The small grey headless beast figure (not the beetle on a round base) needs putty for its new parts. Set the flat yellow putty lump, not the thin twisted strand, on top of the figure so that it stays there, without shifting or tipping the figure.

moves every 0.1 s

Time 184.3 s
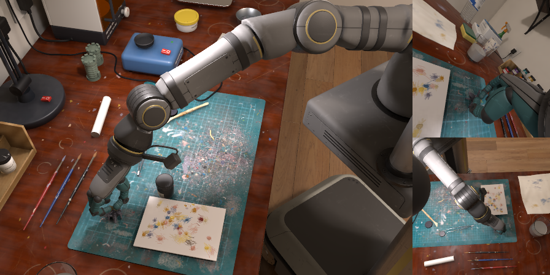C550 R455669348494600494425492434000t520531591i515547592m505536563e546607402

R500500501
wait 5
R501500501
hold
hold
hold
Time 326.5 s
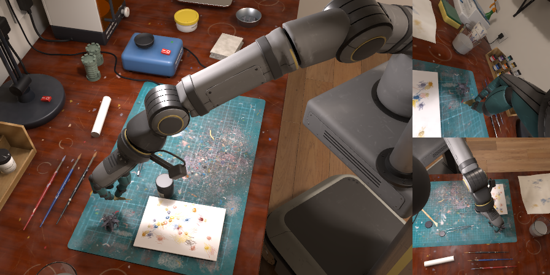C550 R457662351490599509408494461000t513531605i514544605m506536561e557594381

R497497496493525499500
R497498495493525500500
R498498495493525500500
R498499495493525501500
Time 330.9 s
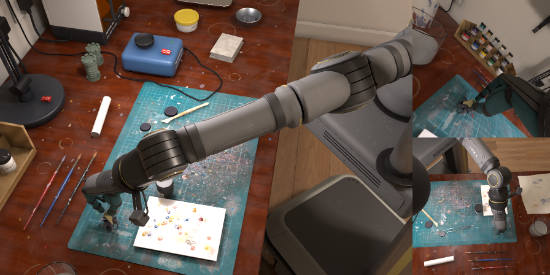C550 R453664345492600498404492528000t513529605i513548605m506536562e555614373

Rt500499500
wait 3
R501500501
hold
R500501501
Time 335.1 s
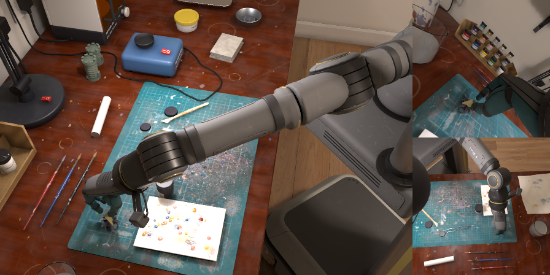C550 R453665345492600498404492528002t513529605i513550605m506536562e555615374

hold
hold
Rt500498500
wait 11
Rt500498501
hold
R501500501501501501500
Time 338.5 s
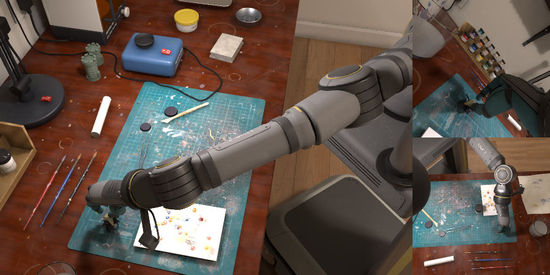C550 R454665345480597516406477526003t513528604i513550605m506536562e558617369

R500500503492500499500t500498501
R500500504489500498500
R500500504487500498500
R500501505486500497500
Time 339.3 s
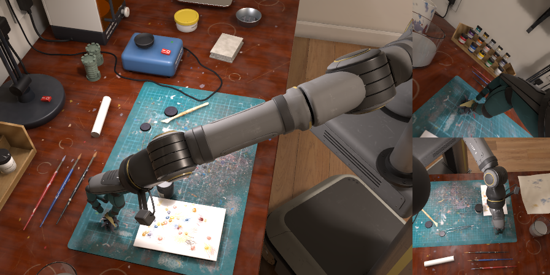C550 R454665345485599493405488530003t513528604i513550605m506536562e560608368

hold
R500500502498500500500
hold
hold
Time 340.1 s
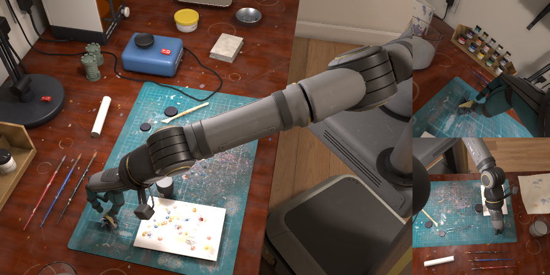C550 R453665345485598489405489530003t513528605i513550605m506536562e560607369

hold
R501498502
hold
R501498503
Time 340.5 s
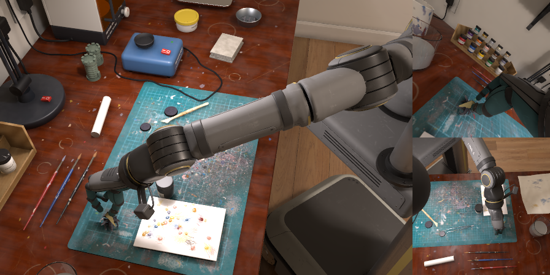C550 R453665346485598489405489530004t512527605i513550605m506536562e560607368

hold
Rt500501500
hold
Rt501501499
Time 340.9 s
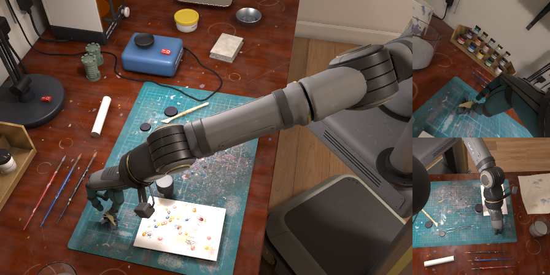C550 R453665346485598489405489530003t512528605i513550605m506536562e560607368

hold
hold
hold
hold
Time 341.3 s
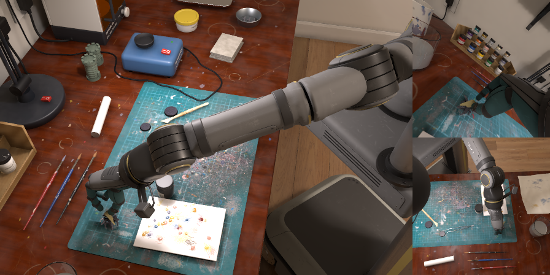C550 R453665346485598489405489530003t513528604i513550605m506536562e560607368

hold
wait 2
R501500500
R501500499
hold
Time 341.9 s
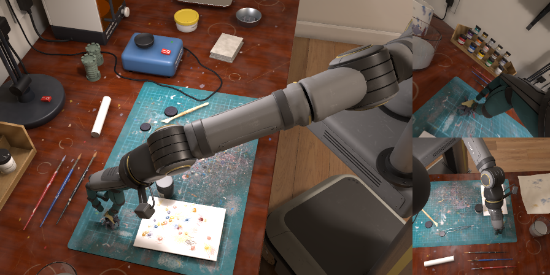C550 R454665346485598489405489530003t513528604i513550605m506536562e560607368

R500500500
hold
R500501501
hold
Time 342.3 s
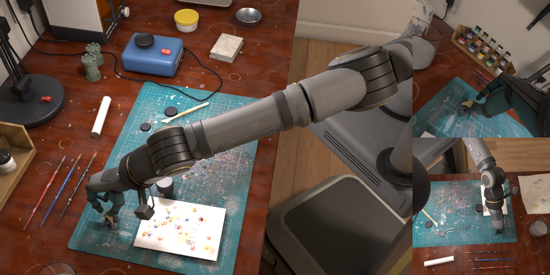C550 R453665345485598489405489530003t513528604i513550605m506536562e560607368

hold
hold
hold
hold
R500500501
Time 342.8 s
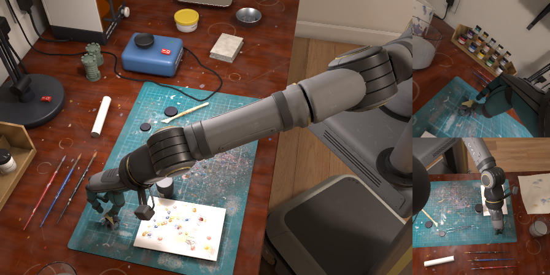C550 R453666345485598489405489530003t513528604i513550605m506536562e560607368

R500500500
hold
R500499499
hold
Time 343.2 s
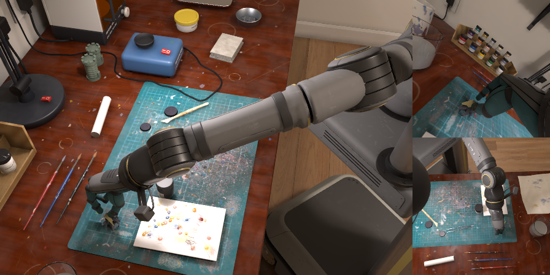C550 R453666345485598489405489530003t513528604i513550605m506536562e560608369

hold
R500499500
hold
hold
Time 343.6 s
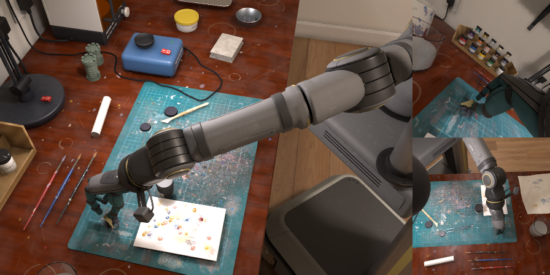C550 R453666345485598489405489530003t513528604i513550605m506536562e559608369

hold
hold
hold
R500498501
hold
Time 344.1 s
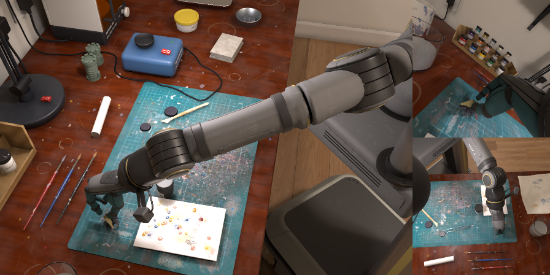C550 R453666345485598489405489530003t513528604i513550605m506536562e559608369

R500497502
hold
R501497501
R501498501
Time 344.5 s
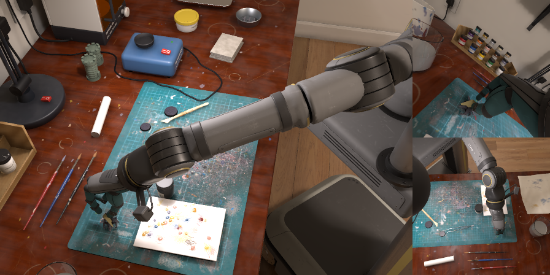C550 R453665345485598489405489530003t513528604i513550605m506536562e559608369

hold
hold
R500499501500497500500
R499499500500494500500
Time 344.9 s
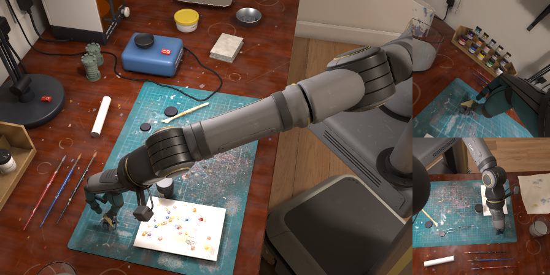C550 R453665345485598489405489530003t513528604i513550605m506536562e559608369

R499500500500491500500
R498500500500489500500
R499500500499488500500
R498500500499488500500
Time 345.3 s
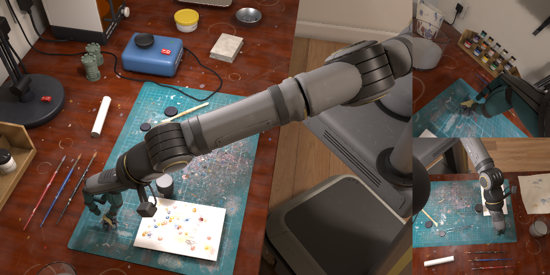C550 R453665344487598488402489519003t513528604i513550605m506536562e559606370

R499501500499491500500
R499501500500493500500
hold
R500501501
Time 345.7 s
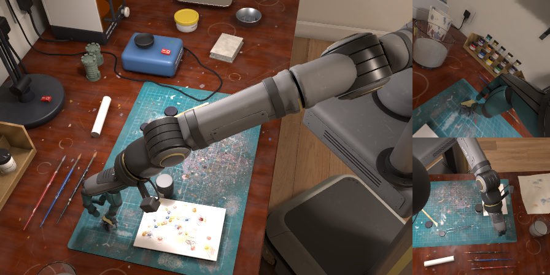C550 R452666344488598486401489511003t513528604i513550605m506536562e557605373

hold
R501501501
hold
Rt499500501
hold
Rt499499501
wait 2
R500501502498500500500
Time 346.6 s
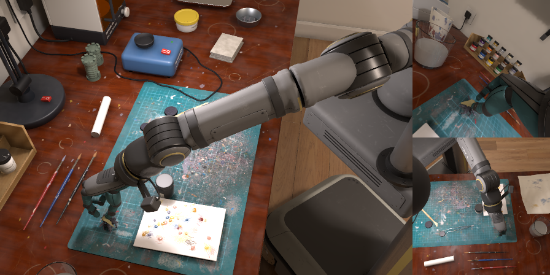C550 R452666344488598486401489510002t513529605i513550605m506536562e557604373

R500501502495500499500t499498500
R500501503491500499500
R500502505488500499500
R500502506485500499500t500498500
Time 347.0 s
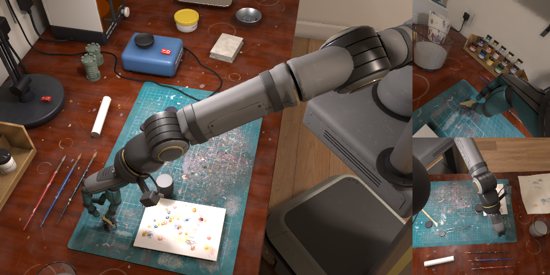C550 R452666344489597479401491511002t512529605i513550605m506536562e557602375

R500502506483500498500t500498500
R500502505482500498500
R500501505483500498500
R500501504486500499500
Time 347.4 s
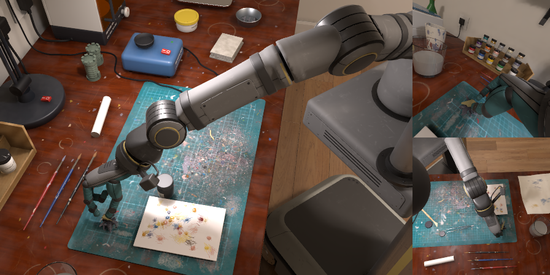C550 R452666345490592462401495512003t513528604i513550605m506536562e554598381

R500500503490500499500
R500500502494500500500
hold
Rt498498501
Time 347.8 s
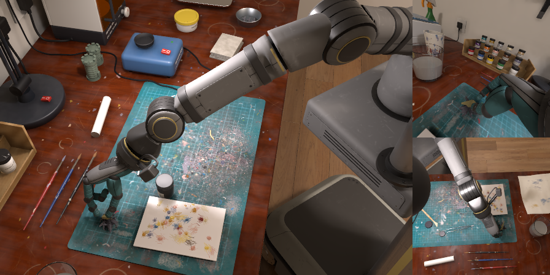C550 R452666345491588454401496513003t513528604i513550605m506536562e553597386

R501499501499500500500
hold
hold
R500500501
Rt499499500
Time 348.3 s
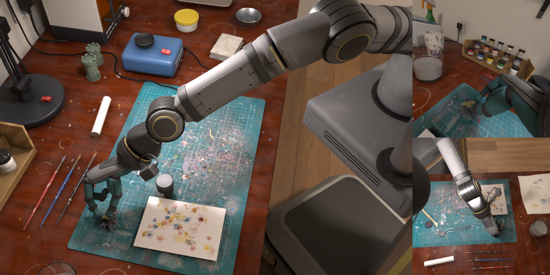C550 R452666345491588454401496513003t513528605i513550605m506536562e553597386

hold
R501499501
R501498501
Rt499500500
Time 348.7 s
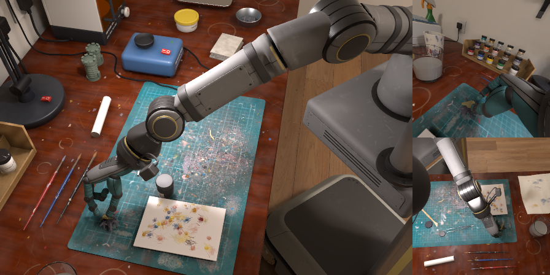C550 R452666345491588454401496513004t512527605i513550605m506536562e553597386

R500497501
R500497501
hold
Rt501501500
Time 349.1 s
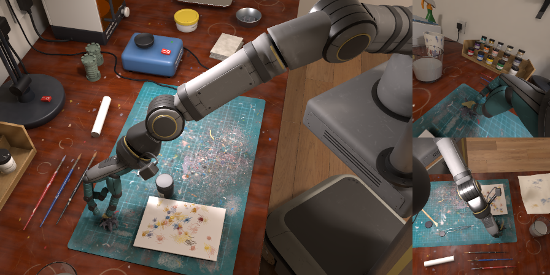C550 R452665345491588454401496513003t512528605i513550605m506536562e553597386

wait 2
R501497501
R501496502
R501494504
R501493507
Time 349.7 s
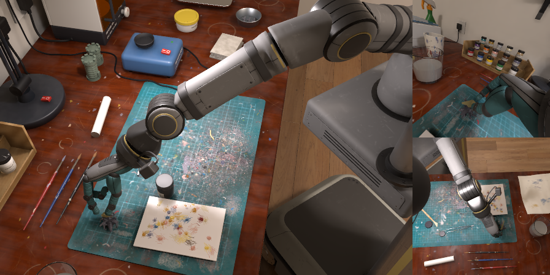C550 R452665345491588454401496513003t513528605i513550605m506536562e553596386

R501493510502498500500
R501493513504495500500
R501495515507492499500
R502497516509490499500
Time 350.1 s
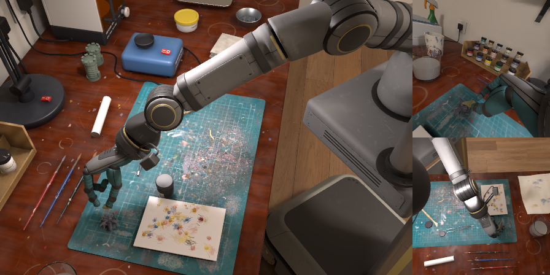C550 R452663349493590456400496508003t513528605i513550605m506536562e553594388

R502500517511488499500
R502502518511488500500
R502505517511488500500
R502507517511488501500
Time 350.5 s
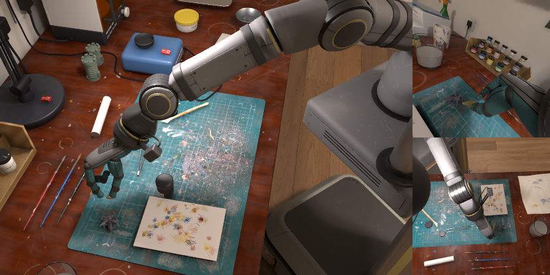C550 R453664354498594467400496495003t513528605i513550605m506536562e552594391

R502509514510489501500
R502510512509490501500
R502508509507492501500
R501506506505494501500
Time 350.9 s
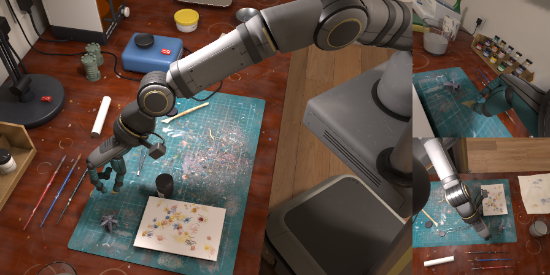C550 R454667358501597477401497484003t513528605i513550605m506536562e551596393

R501503504
hold
hold
hold
Rt501500500
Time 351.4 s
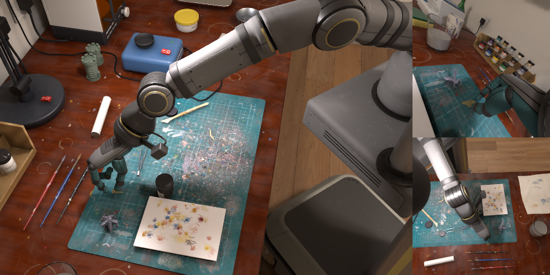C550 R454668359501598479402496481002t513529605i513550605m506536562e550596393

hold
hold
Rt501499500
hold
hold
Rt501500500
hold
hold
Rt501500500
hold
hold
hold
Rt501500500
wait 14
Rt498501500i501498500
hold
hold
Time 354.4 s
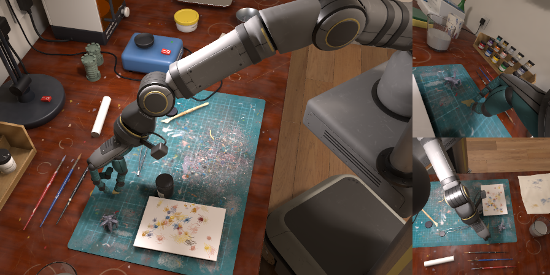C550 R454668359501598479402496481002t514528605i514548605m506536562e550596393

Rt498500500i501498500
hold
Ri501498500
hold
Ri501498500
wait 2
Ri501500500
Ri500501500
Ri500501500
hold
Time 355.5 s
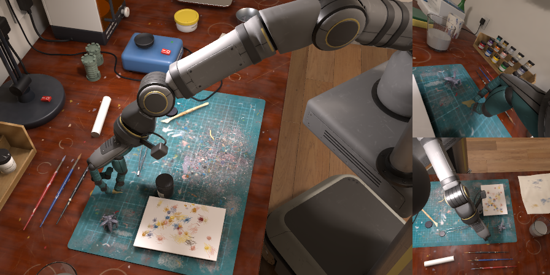C550 R454668359501598479402496481000t513528605i516546605m506536562e550596393

R501499501501500500500i501499500
R501500500503500500500
R501501500506500500500
R500502499508500500500i501500500
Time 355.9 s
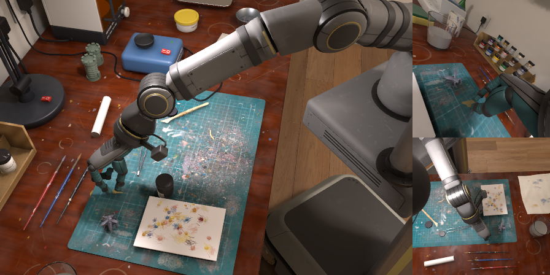C550 R454668359501598482402497481000t513528605i517545606m506536562e551596392

R500502499509500500500
R500502499509500500500
R501501500508500500500
R501500500506500500500
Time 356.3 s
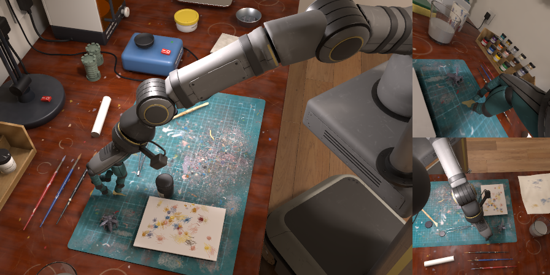C550 R454669359501600492402499480000t513528605i518545606m506536562e551598388

R501500500505500500500
hold
hold
hold
